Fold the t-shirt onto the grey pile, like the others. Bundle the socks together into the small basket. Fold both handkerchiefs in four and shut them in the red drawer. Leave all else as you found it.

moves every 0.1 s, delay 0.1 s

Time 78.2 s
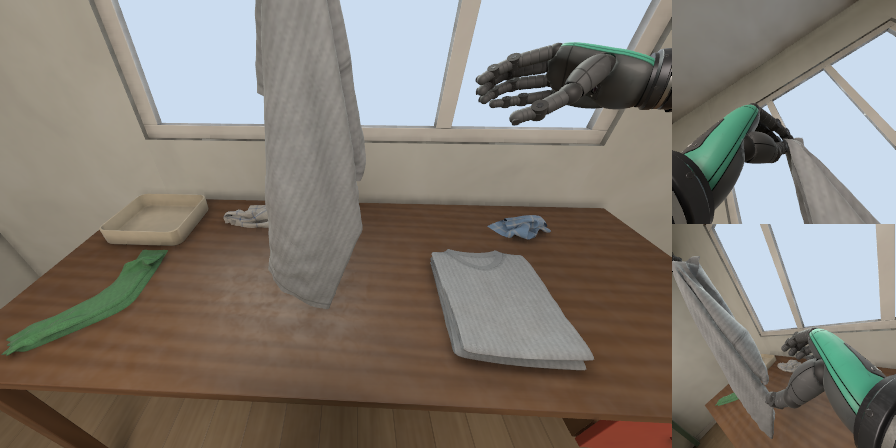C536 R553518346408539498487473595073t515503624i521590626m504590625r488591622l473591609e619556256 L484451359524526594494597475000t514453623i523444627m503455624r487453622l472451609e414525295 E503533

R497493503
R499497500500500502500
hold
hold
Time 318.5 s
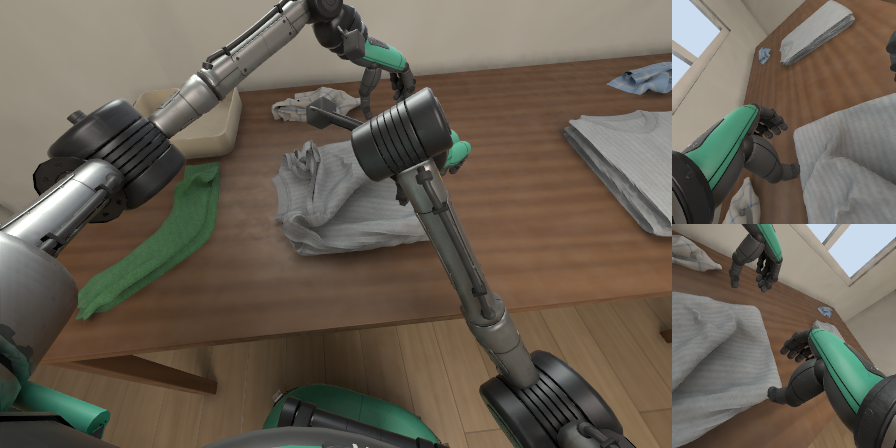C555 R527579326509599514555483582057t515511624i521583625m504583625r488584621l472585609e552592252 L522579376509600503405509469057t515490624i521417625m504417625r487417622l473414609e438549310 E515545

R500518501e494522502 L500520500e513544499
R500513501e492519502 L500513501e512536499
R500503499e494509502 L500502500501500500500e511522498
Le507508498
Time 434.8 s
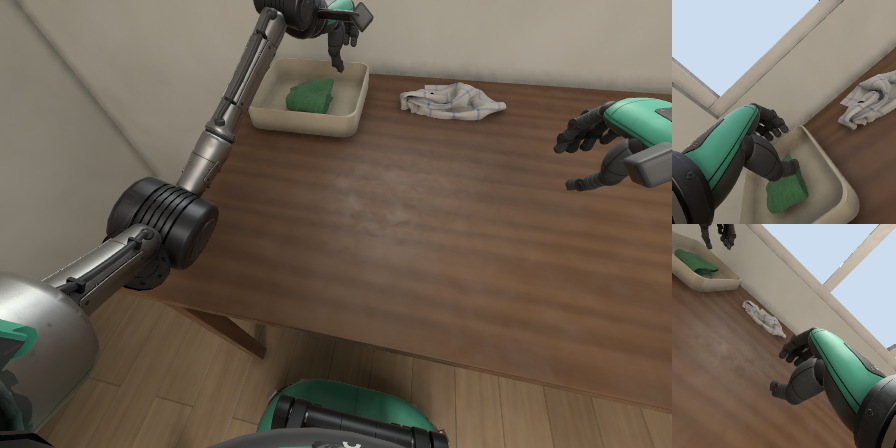C556 R577569320500594534501466594040t515520624i521574626m504574625r487575621l472577609e617567214 L502567400516591538464541416047t515484624i521422625m504422625r487422622l472420609e444569298 E512545

L494500501 B501497498
L494500500 B501496498
L492500501500499500500 B500495498
L489500501 B500493497
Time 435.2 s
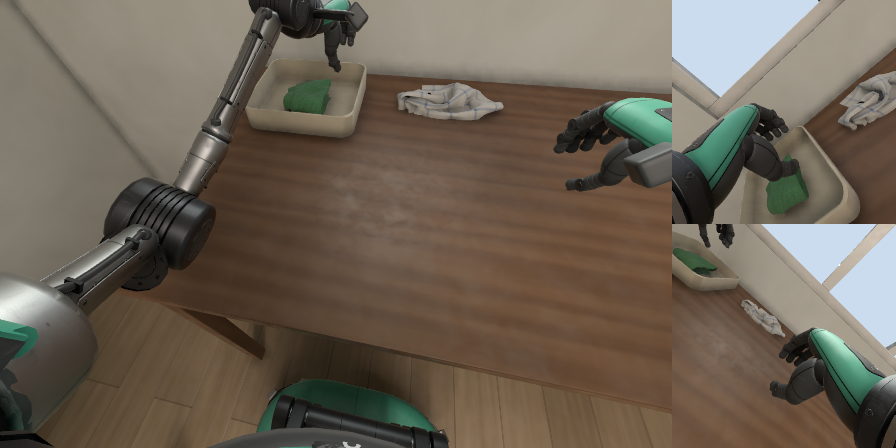C556 R577569320500594534501466594040t515520624i521574626m504574625r487575621l472577609e617567214 L500567400516591538464541416047t515484624i521422625m504422625r487422622l472420609e443569298 E512545

L487499500500499500500 B501492496
L486499500 B501492496
L485500501500499500500 B501491496
L482500502 B501490495
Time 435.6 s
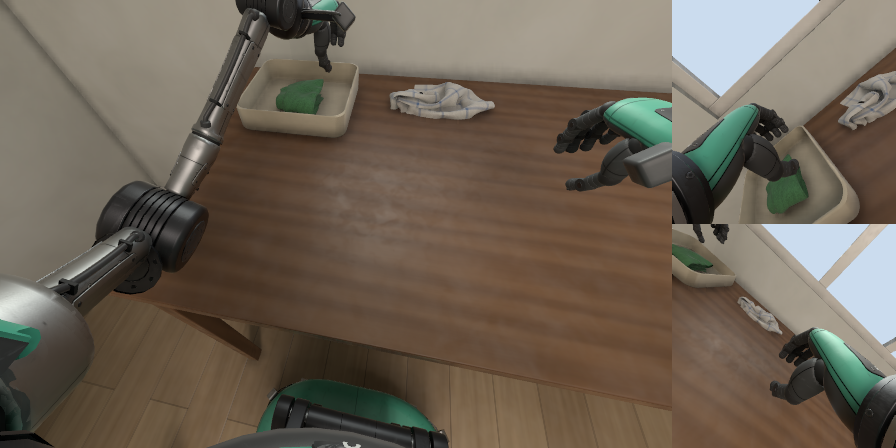C556 R577569320500594534501466594040t515520624i521574626m504574625r487575621l472577609e617567214 L495567401516591538465541416047t515484624i521422625m504422625r487422622l472420609e440570297 E512545

L481499501500499500500 B501488495
L481499500 B501487494
L479500500500499500500 B501487494
L478500501500498500500 B501487493
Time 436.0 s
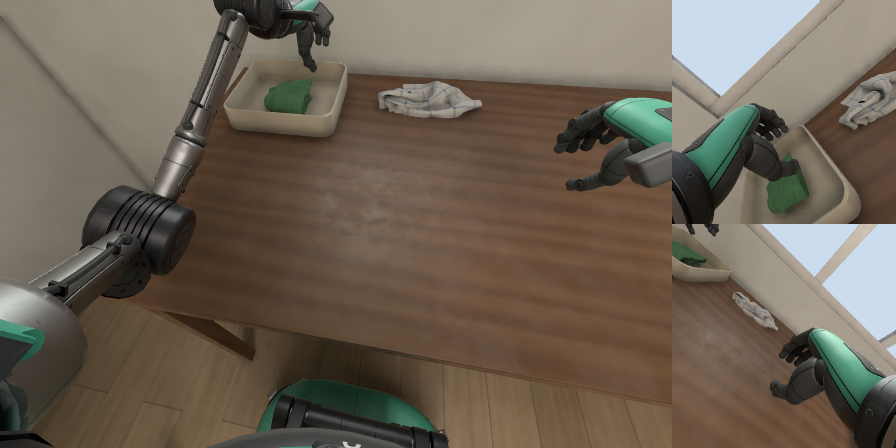C556 R577569320500594534501466594040t515520624i521574626m504574625r487575621l472577609e617567214 L487567401515591538466541415047t515484624i521422625m504422625r487422622l472420609e436571296 E512545

L475499502 B501486493
L475499501500499500500 B501485493
L475500500500498501500 B501484493
L475500500 B501484492
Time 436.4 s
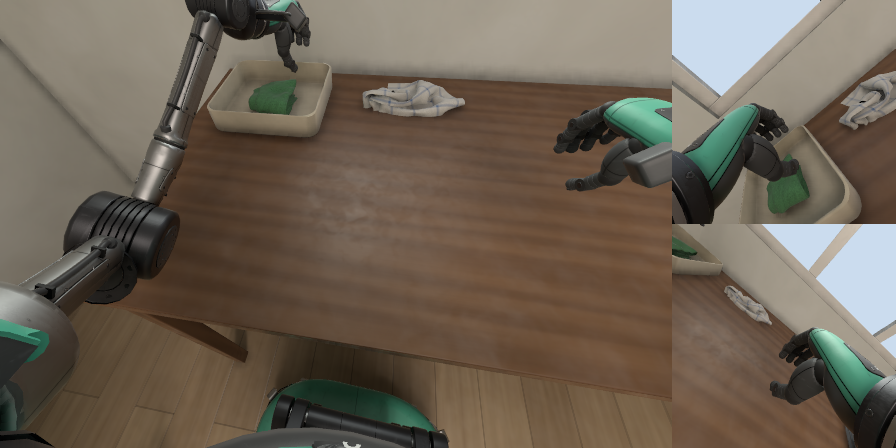C556 R577569320500594534501466594040t515520624i521574626m504574625r487575621l472577609e617567214 L477567402515591539468541415047t515484624i521422625m504422625r487422622l472420609e431571295 E512545

L473499501500498500500 B501483492
L472499500 B501483492
L472500500500498500500 B502483492
L472500500 B502483492
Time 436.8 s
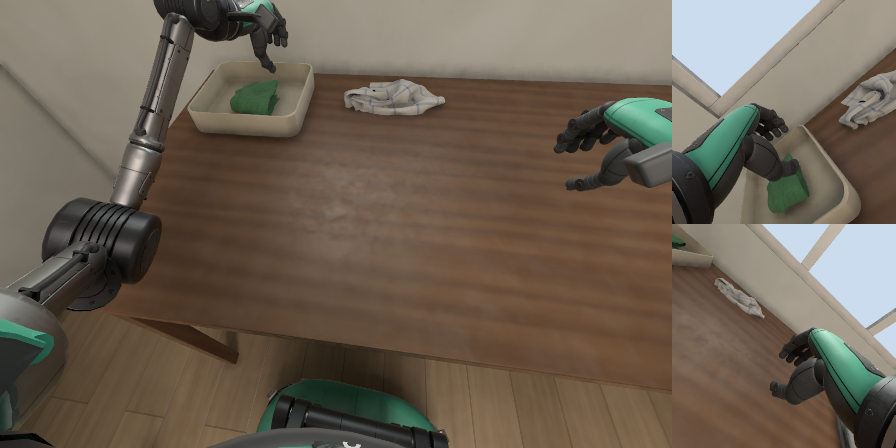C556 R577569320500594534501466594040t515520624i521574626m504574625r487575621l472577609e617567214 L465567402513591539470541414047t515484624i521422625m504422625r487422622l472420609e425572293 E512545

L472500500500499500500 B501483492
L472500499499498500500 B501483492
L472498498 B501483492
L473499499500498500500 B501483492
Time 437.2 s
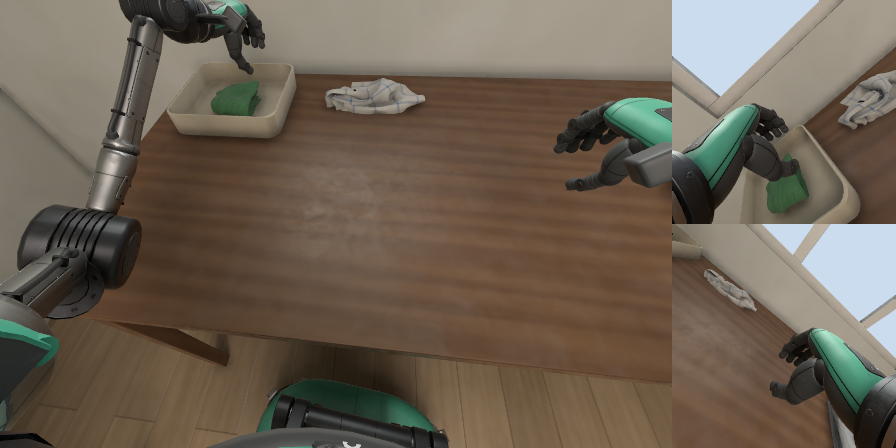C556 R577569320500594534501466594040t515520624i521574626m504574625r487575621l472577609e617567214 L453567402512591539472541413047t515484624i521422625m504422625r487422622l472420609e420571291 E512545

L473500500 B502484492
L474500499500499500500 B502484492
L474500499500498500500 B501484493
L475500498 B501485493
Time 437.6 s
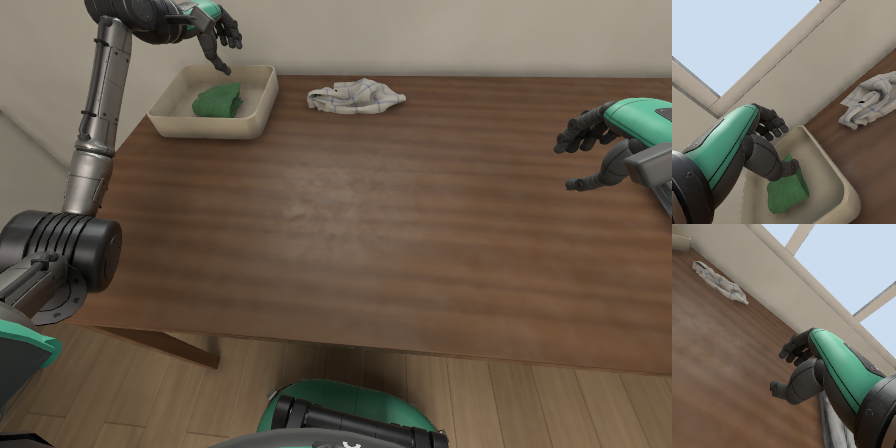C556 R577569320500594534501466594040t515520624i521574626m504574625r487575621l472577609e617567214 L441567401511591539474541413047t515484624i521422625m504422625r487422622l472420609e414571288 E512545

L476498498500498500500 B501485493
L477500499 B501486493
L479500499500499500500 B501487494
L480499499500499500500 B501488494
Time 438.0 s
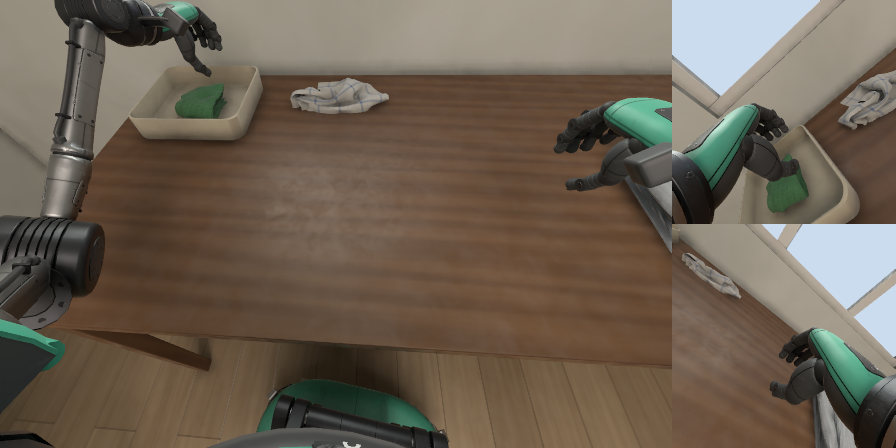C556 R577569320500594534501466594040t515520624i521574626m504574625r487575621l472577609e617567214 L431567401510591539476541412047t515484624i521422625m504422625r487422622l472420609e411570287 E512545

L481500498500499500500 B501488495
L482499498500499500500 B501489495
L484500499500499500500 B501490495
L486500499500499500500 B501492496
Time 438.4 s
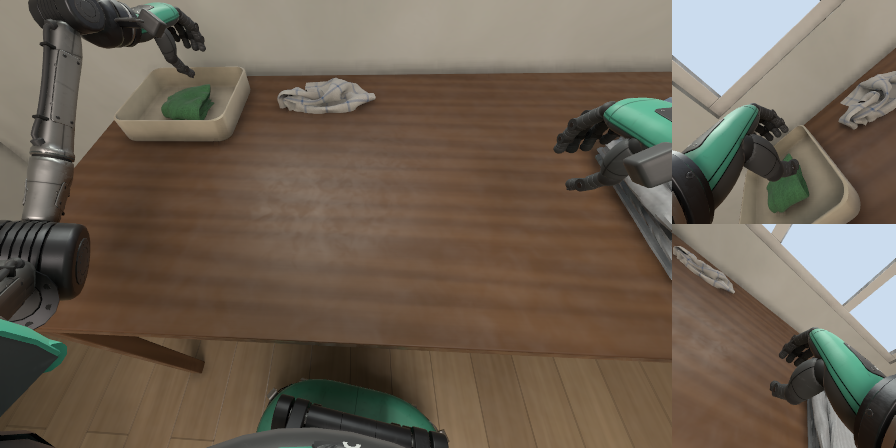C556 R577569320500594534501466594040t515520624i521574626m504574625r487575621l472577609e617567214 L422567400510591540477541412047t515484624i521422625m504422625r487422622l472420609e408569285 E512545

L487500499500499500500 B501493497
L489500499 B500494497
L492500499 B500494497
L494499498500499500500 B500496498
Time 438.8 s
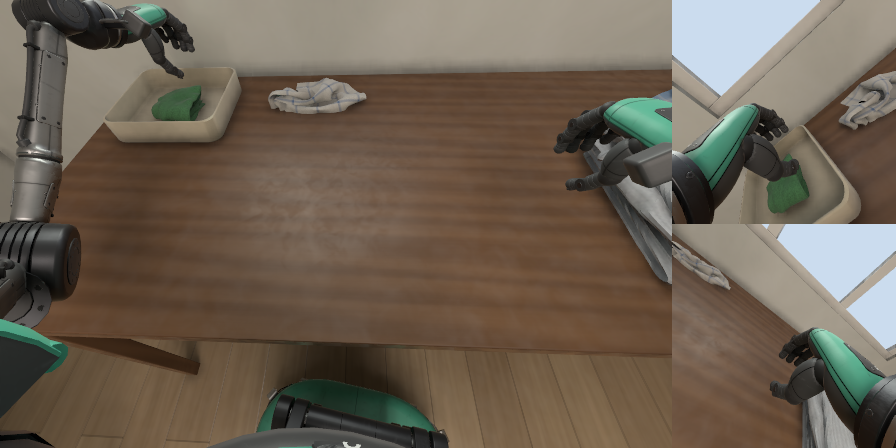C556 R577569320500594534501466594040t515520624i521574626m504574625r487575621l472577609e617567214 L417567400510591540478541411047t515484624i521422625m504422625r487422622l472420609e406568284 E512545

L495499499 B500497499
hold
L498500500
hold
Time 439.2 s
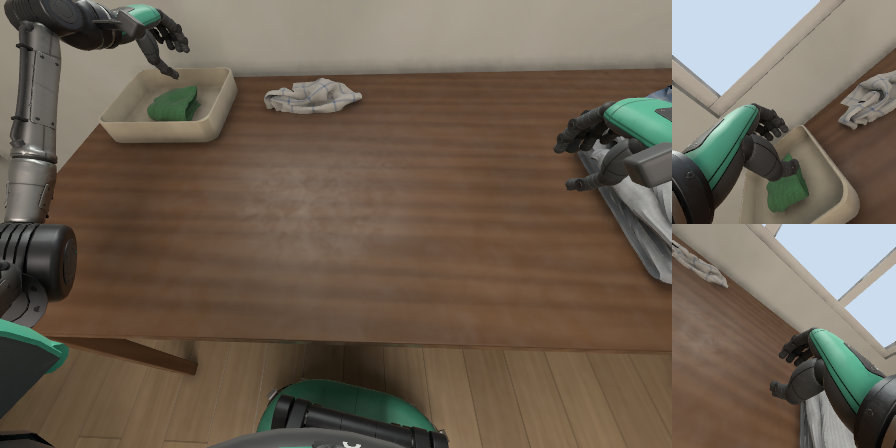C556 R577569320500594534501466594040t515520624i521574626m504574625r487575621l472577609e617567214 L415567400509591540479541411047t515484624i521422625m504422625r487422622l472420609e405568284 E512545

hold
hold
L508500500499500500500t500498500i500503500m500503500r500503500l500502500
L517500500498500500500t500494500m500502500
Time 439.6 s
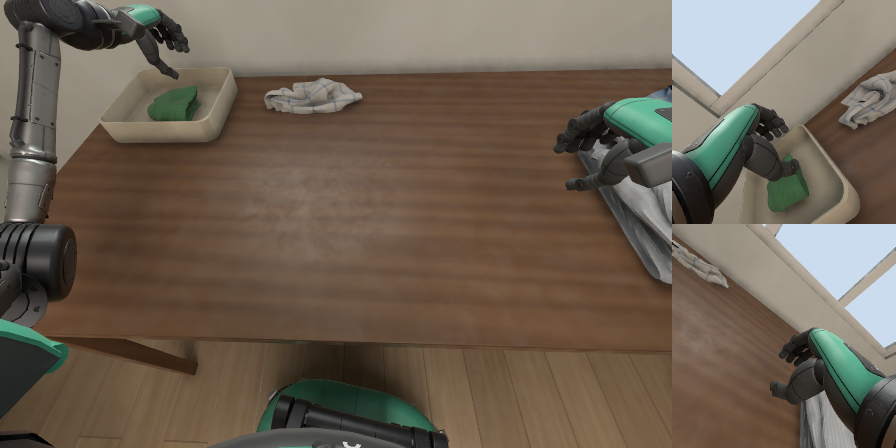C556 R577569320500594534501466594040t515520624i521574626m504574625r487575621l472577609e617567214 L415567400509591540479541411047t515484624i521422625m504422625r487422622l472420609e405568284 E512545

L526502500497500501500t500498500i500501500m500502500l500502500
L531504501496500501500t500493499i500503499m500502499
L532506501496500501500t500501500i500501500m500501500
L529507501496500501500
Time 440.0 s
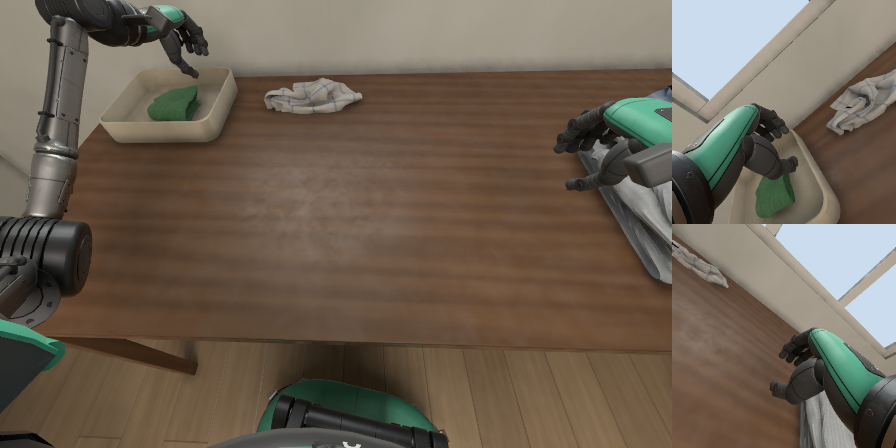C556 R577569320500594534501466594040t515520624i521574626m504574625r487575621l472577609e617567214 L427568400508593535479536409038t515478624i521426625m504425625r487424622l472422609e408569286 E512545

L525509502496500501500i500499501
L522511503495500501500
L518515503494500501500t500501500
L516520504494500501500
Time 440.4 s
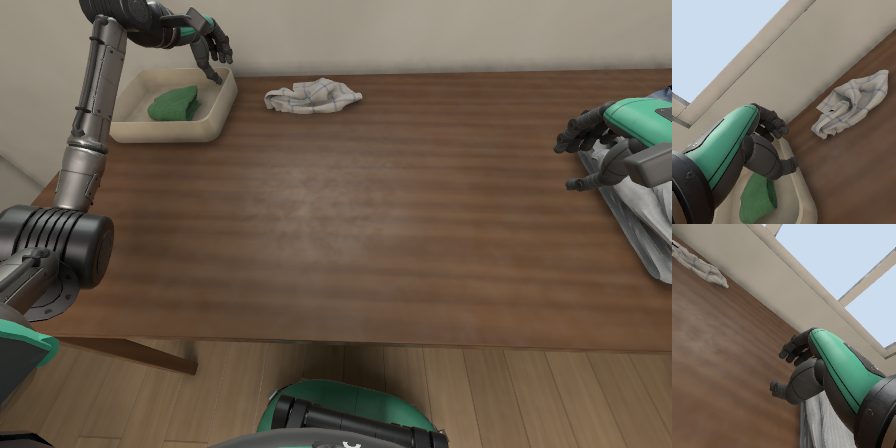C556 R577569320500594534501466594040t515520624i521574626m504574625r487575621l472577609e617567214 L437573401507596528478529407041t515481624i521425626m504425625r487425622l472422609e414569289 E512545

L514526505494500502500
L513528505494501502500
L508524504495500501500
L505519503496500501500
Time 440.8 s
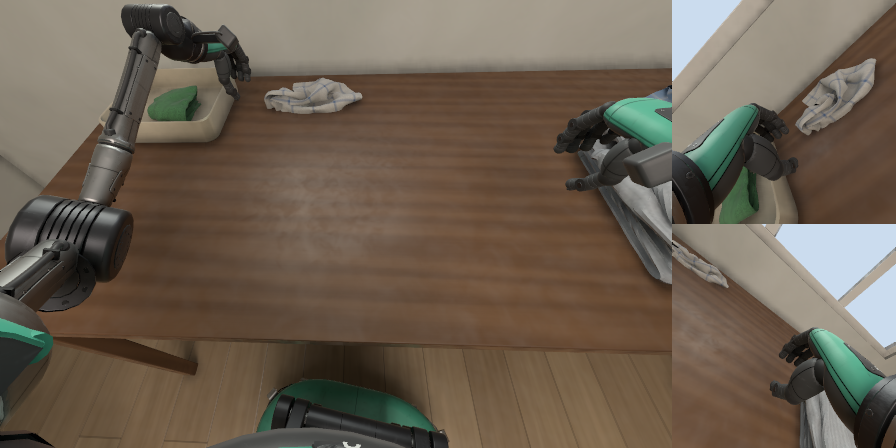C556 R577569320500594534501466594040t515520624i521574626m504574625r487575621l472577609e617567214 L443584402505598519477520405041t515481624i521425626m504425625r487425622l472422609e419569292 E512545

L502511501
hold
hold
hold
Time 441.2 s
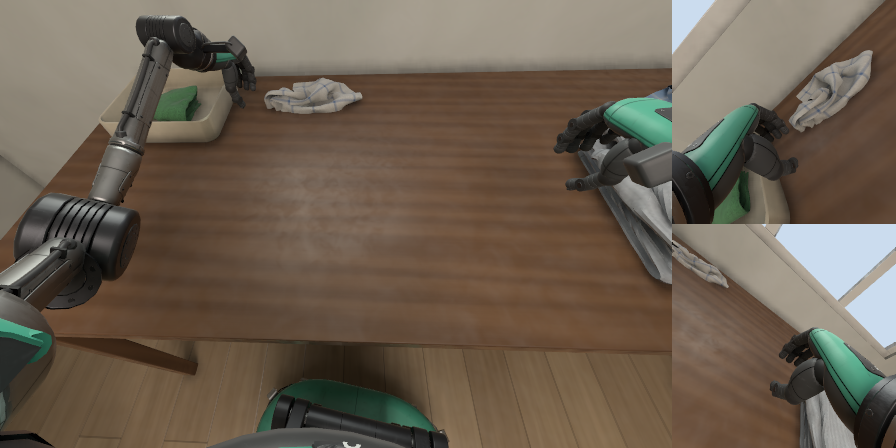C556 R577569320500594534501466594040t515520624i521574626m504574625r487575621l472577609e617567214 L444588403504598517477517404041t515481624i521425626m504425625r487425622l472422609e420569293 E512545

L501501504
L504502508499499500500
L507504512
L508505514499498500500
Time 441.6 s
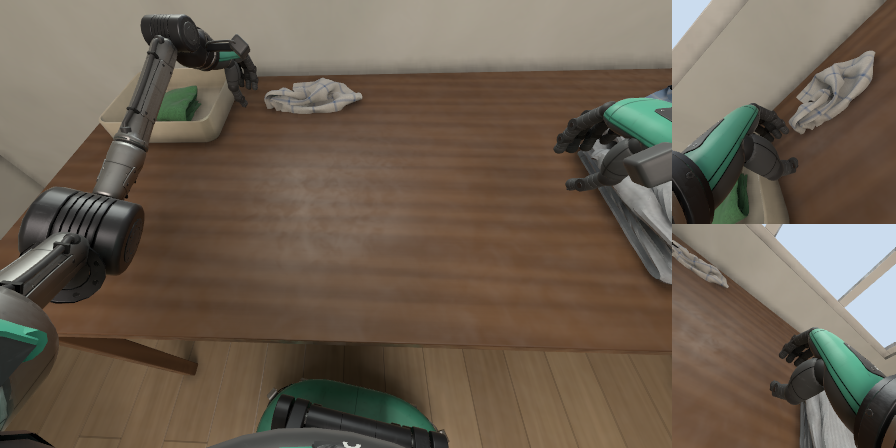C556 R577569320500594534501466594040t515520624i521574626m504574625r487575621l472577609e617567214 L445589405504599516478516404041t515481624i521425626m504425625r487425622l472422609e422568294 E512545

L509506516498498500500
L509505516
L507504513499499501500
L505503509
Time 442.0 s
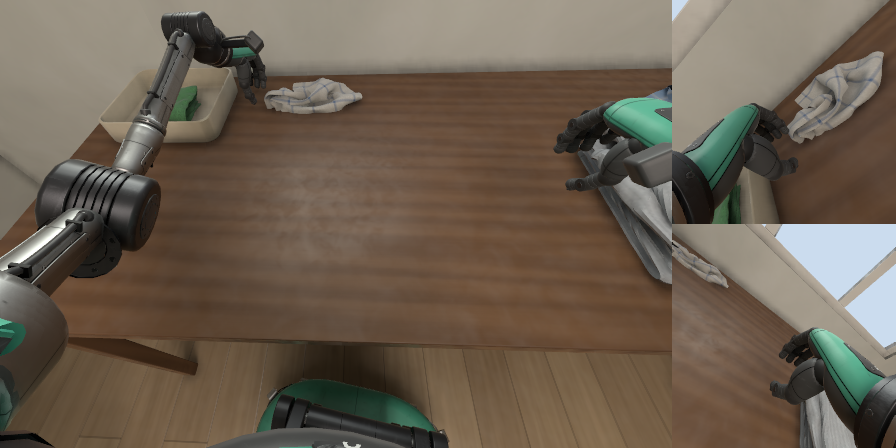C556 R577569320500594534501466594040t515520624i521574626m504574625r487575621l472577609e617567214 L448592412504599514480514403041t515481624i521425626m504425625r487425622l472422609e429562300 E512545

hold
L501500501
hold
hold
L500504500
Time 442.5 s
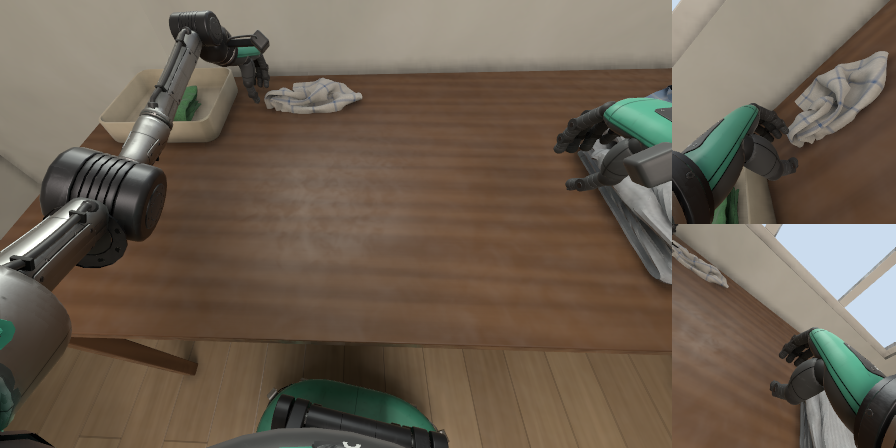C556 R577569320500594534501466594040t515520624i521574626m504574625r487575621l472577609e617567214 L449592413503599513480514403041t515481624i521425626m504425625r487425622l472422609e431560301 E512545

L501509501
L502515502
L502517502
L501516501
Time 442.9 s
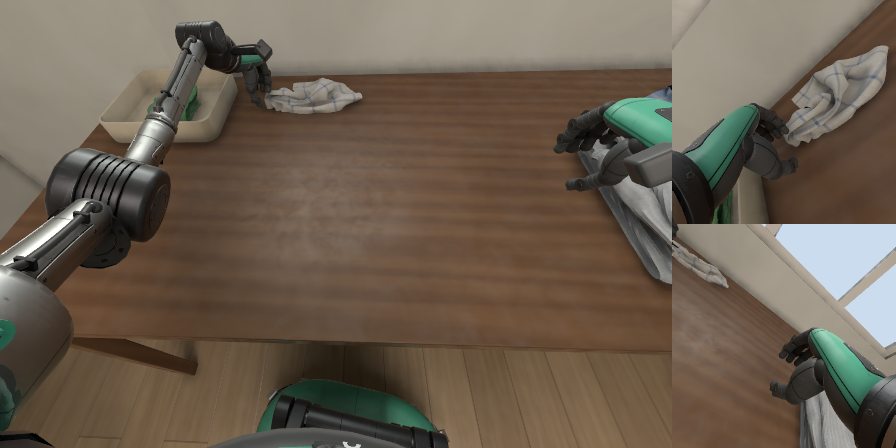C556 R577569320500594534501466594040t515520624i521574626m504574625r487575621l472577609e617567214 L450597414503599513480513403041t515481624i521425626m504425625r487425622l472422609e432560302 E512545

L501512501
hold
L500501500
hold
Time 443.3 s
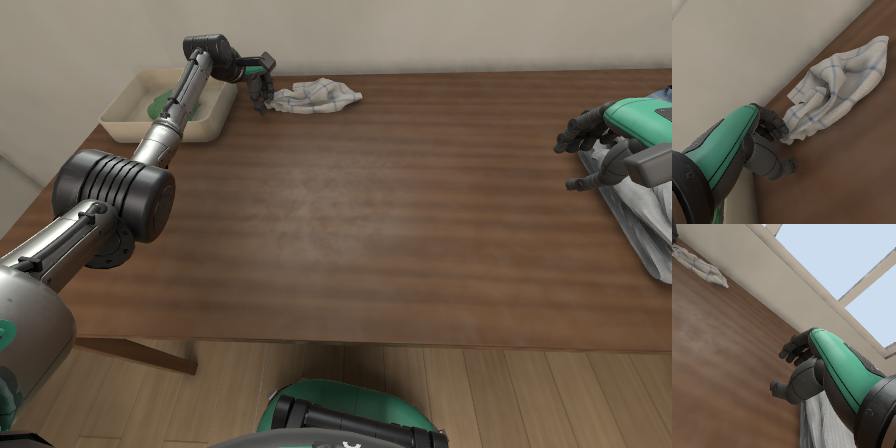C556 R577569320500594534501466594040t515520624i521574626m504574625r487575621l472577609e617567214 L450601414503599513480514403041t515481624i521425626m504425625r487425622l472422609e434560301 E512545

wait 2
L500500500
L500502500
L501503500
L501504500
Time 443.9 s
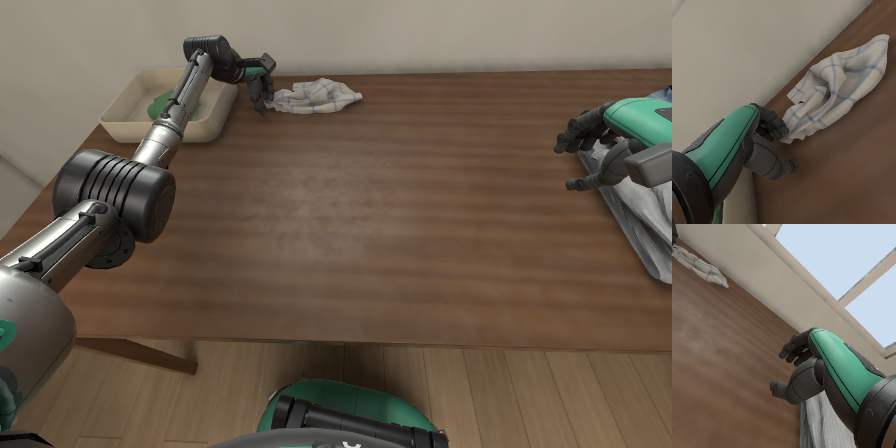C556 R577569320500594534501466594040t515520624i521574626m504574625r487575621l472577609e617567214 L450602414503599513480514403041t515481624i521425626m504425625r487425622l472422609e434561302 E512545

L500505500
L499505499
L500504499
L500500500
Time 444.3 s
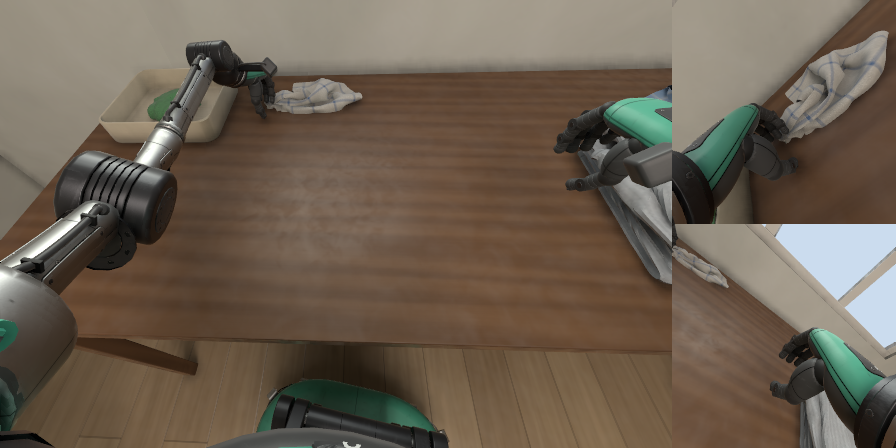C556 R577569320500594534501466594040t515520624i521574626m504574625r487575621l472577609e617567214 L450604414503599514480514403041t515481624i521425626m504425625r487425622l472422609e434561301 E512545

hold
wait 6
L500501500
L500502500
L500503500
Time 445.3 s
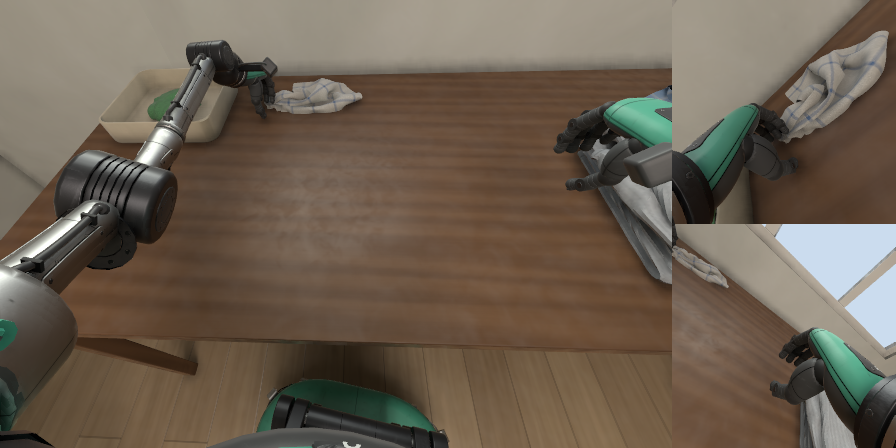C556 R577569320500594534501466594040t515520624i521574626m504574625r487575621l472577609e617567214 L450604415503599513480514403041t515481624i521425626m504425625r487425622l472422609e434561302 E512545

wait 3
Lt500496501i500506500m500505500r500505500l500505500
Lt500496500
Lt500495500i500506500m500505500r500505500l500505500
Lt500494500i500506500m500505500r500505500l500505500
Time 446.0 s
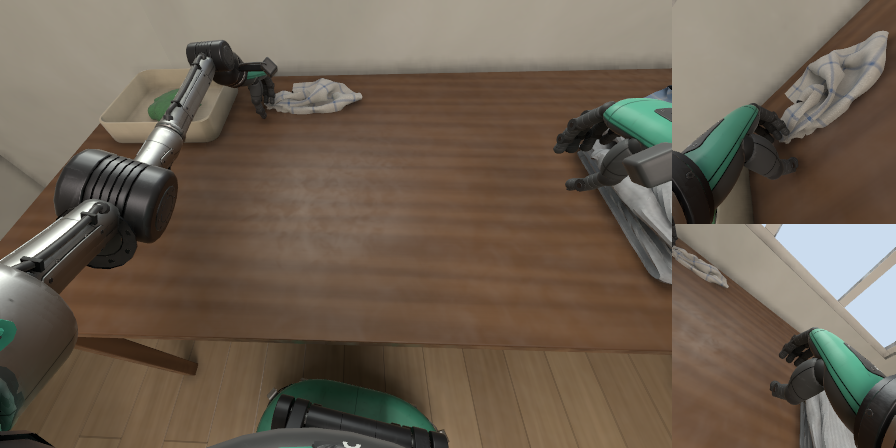C556 R577569320500594534501466594040t515520624i521574626m504574625r487575621l472577609e617567214 L450604415503599513480514403037t515481625i521429626m504428625r487428622l472426609e434561302 E512545

Lt500495500i500506500m500505500r500505500l500505500
Lt500495500i500507500m500505500r500505500l500505500
Lt500494500i500507500m500505500r500505500l500505500
Lt500494500i500507500m500505500r500505500l501505500
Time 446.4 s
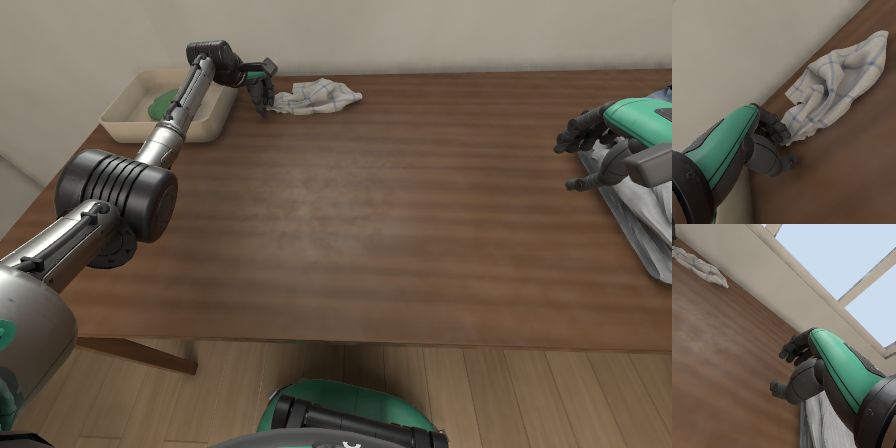C556 R577569320500594534501466594040t515520624i521574626m504574625r487575621l472577609e617567214 L450604415503599513480514403026t515476625i521436626m504434625r487434622l472432609e434561302 E512545

Lt500494500i500507500m500505500r500505500l501505500
Lt500494499i500508499m500505500r500505500l500505500
Lt500493499i500508499m500505500r500505500l500505500
Lt500494500i500507499m500505500r500505500l500505500
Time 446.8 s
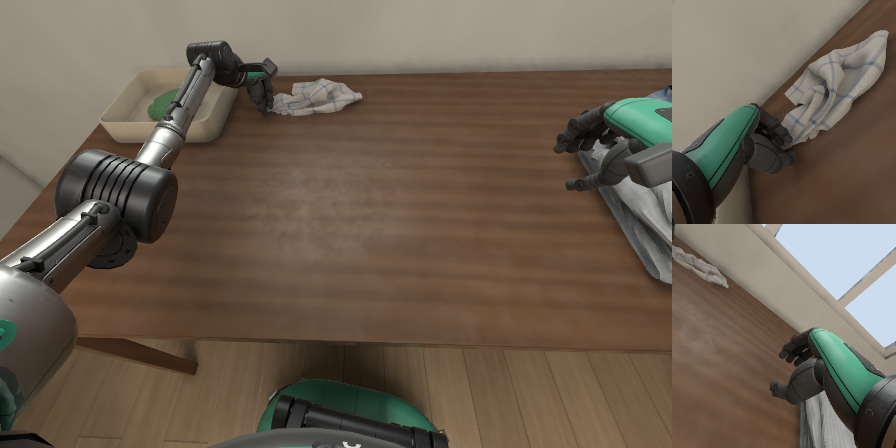C556 R577569320500594534501466594040t515520624i521574626m504574625r487575621l472577609e617567214 L450604415503599513480514403012t515470625i521444626m504441625r487440622l473438609e434561302 E512545

Lt500496500i500506499m500505500r500505500l500505500
Lt500496500i500505499m500505500r500506500l500505500
L500502500t500495500m500505500r500506500l500505500
Lt500495500m500505500r500506500l500505500
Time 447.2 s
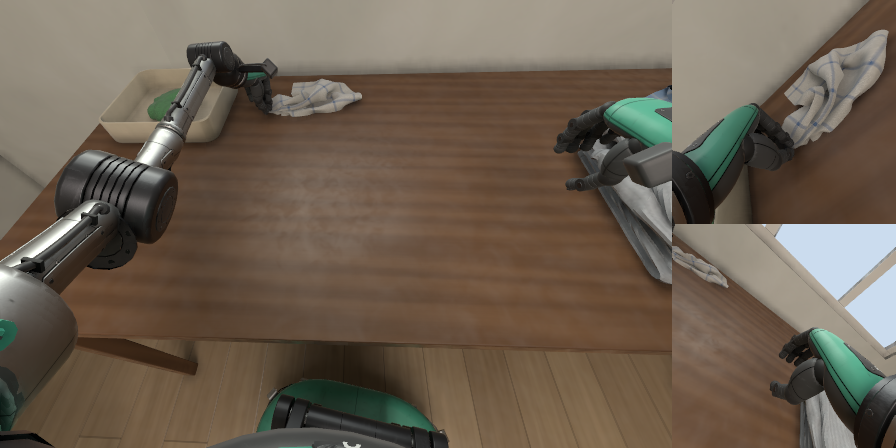C556 R577569320500594534501466594040t515520624i521574626m504574625r487575621l472577609e617567214 L450604415503599513480514403000t515464624i521451625m504447625r487447622l472444609e434561302 E512545

L500503500t500494500m500505500l500505500
Lt500492500
Lt500491499m500501499
Lt500490498i500501500m501503499
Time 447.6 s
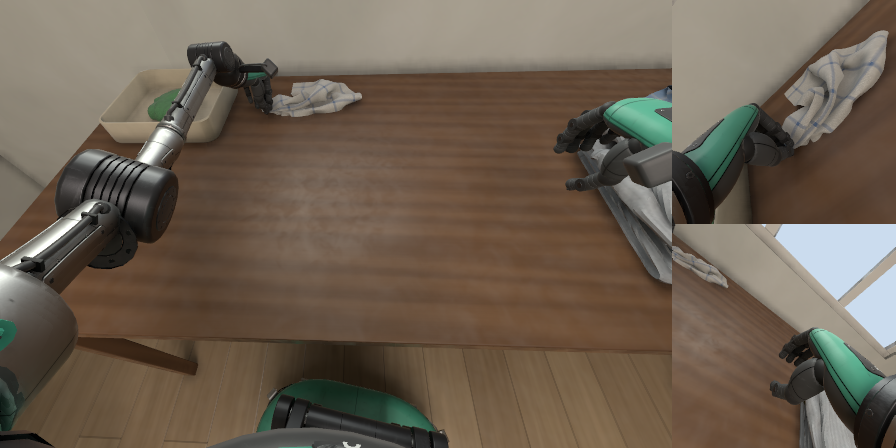C556 R577569320500594534501466594040t515520624i521574626m504574625r487575621l472577609e617567214 L451604415503599514480514403000t515462626i521451625m504451626r487452622l472450609e434561302 E512545

L499504500t501481493i499509496m501506497
Lt503472488i498516493m501509496
Lt504468485i497519491m501509495
Lm501507496
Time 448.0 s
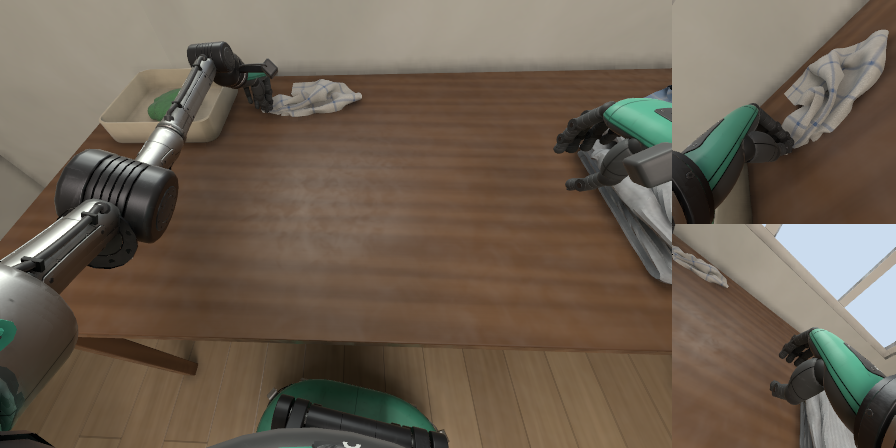C556 R577569320500594534501466594040t515520624i521574626m504574625r487575621l472577609e617567214 L450604415503599514480514403000t514456625i521449626m504454625r487453622l472451609e434561302 E512545

hold
L500504500
hold
hold
hold
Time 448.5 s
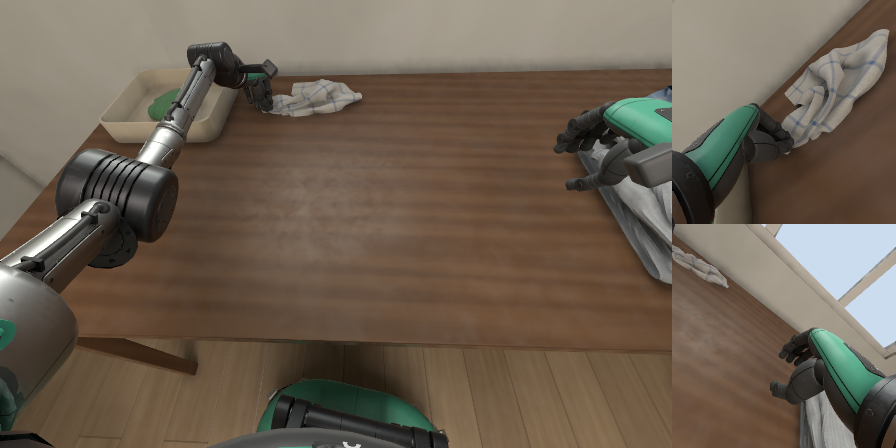C556 R577569320500594534501466594040t515520624i521574626m504574625r487575621l472577609e617567214 L450604415503599514480514403000t515454624i522449626m506454624r487453622l472451609e435560302 E512545

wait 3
L501497498500500500500
L503492495501500499500
L504484492502499499500
L504477489503499499500m499507497
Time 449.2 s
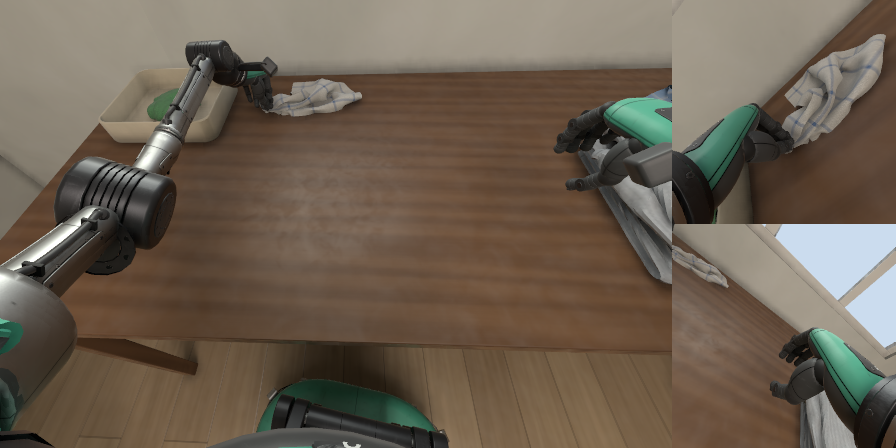C556 R577569320500594534501466594040t515520624i521574626m504574625r487575621l472577609e617567214 L451602413503599515480515403000t515454624i522449626m506454624r487453622l472451609e433562300 E512545

L505474488503500500500
L505474489503501500500
L506474490503500499500t504473487
L505475489503500499500t501504500i499501499m501494501r500496500l500496500
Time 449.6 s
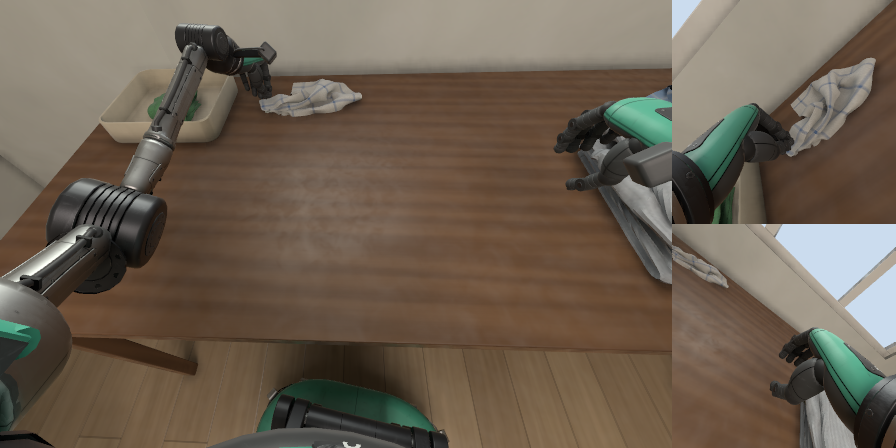C556 R577569320500594534501466594040t515520624i521574626m504574625r487575621l472577609e617567214 L453591409504598520481520404000t514453624i522449626m503456624r487453622l472451609e429567297 E512545

L505475489502500499500
L505476490502500499500i499502499
L504480492502500499500t501487495i498510496m500500499
L503486494i498511496
